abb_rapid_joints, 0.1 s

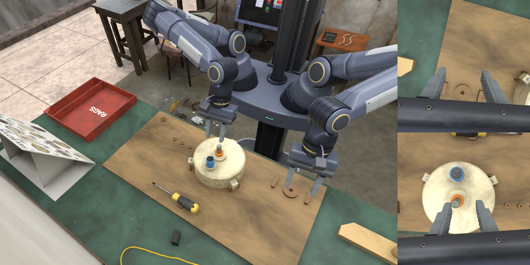R joints 12 49 62 105 107 -72 71, 461 -24 1041, 28 4 -96, 12 -99 0, 38. L joints 52 36 69 106 110 -63 51, 500 274 1044, 32 5 -95, 16 -99 1, 56. Torso joints 577. Base. Camera 917 270 1673, -52 -41 -75, -56 83 -7
T_ROB_R: MoveAbsJ [11.7,48.6,61.6,105.0,106.9,-71.7,70.5], vmax, fine, tool0;
T_ROB_R: g_MoveTo 38.1;
T_ROB_L: MoveAbsJ [52.0,35.9,68.9,105.8,110.4,-63.1,50.8], vmax, fine, tool0;
T_ROB_L: g_MoveTo 55.8;
Set_torso [576.8];
Set_base [0.0,0.0,0.0];

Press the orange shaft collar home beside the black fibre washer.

T_ROB_R: MoveAbsJ [19.6,43.4,64.4,107.6,109.8,-71.0,67.1], vmax, fine, tool0;
T_ROB_L: MoveAbsJ [52.0,36.0,68.8,105.8,110.2,-63.0,50.9], vmax, fine, tool0;
Set_torso [577.8];
Set_base [0.1,0.1,0.0];
